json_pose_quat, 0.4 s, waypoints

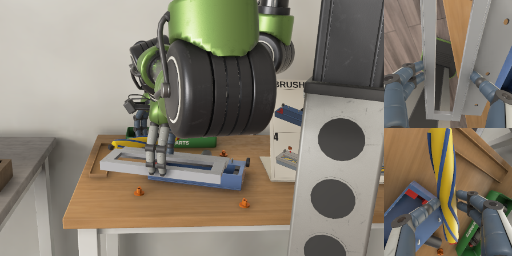R 425 -253 100, 27 -10 -96, 85 -45 29, 27, tips 0 -22 144, 12 22 147, -12 22 146. L 239 -14 149, 0 0 -100, 21 -98 0, 77, tips 0 47 145, 12 -47 147, -12 -47 147. Base. Camera -152 713 474, 39 -87 -29, -91 -42 3
{"right": {"position": [0.425, -0.253, 0.100], "rotation": [0.113, 0.846, 0.513, 0.092], "gripper": 0.027, "thumb": [0.000, -0.022, 0.144], "index": [0.012, 0.022, 0.147], "middle": [-0.012, 0.022, 0.146]}, "left": {"position": [0.239, -0.014, 0.149], "rotation": [0.001, -0.994, -0.107, 0.000], "gripper": 0.077, "thumb": [0.000, 0.047, 0.145], "index": [0.012, -0.047, 0.147], "middle": [-0.012, -0.047, 0.147]}, "base": [0.000, 0.000, 0.000]}

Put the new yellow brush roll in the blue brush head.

{"right": {"position": [0.374, -0.253, 0.101], "rotation": [0.108, 0.587, 0.798, 0.090], "gripper": 0.013, "thumb": [0.000, 0.002, 0.134], "index": [0.012, 0.002, 0.139], "middle": [-0.012, 0.002, 0.139]}, "left": {"position": [0.239, -0.014, 0.150], "gripper": 0.062, "thumb": [0.000, 0.017, 0.139], "index": [0.012, -0.023, 0.144], "middle": [-0.012, -0.023, 0.144]}}
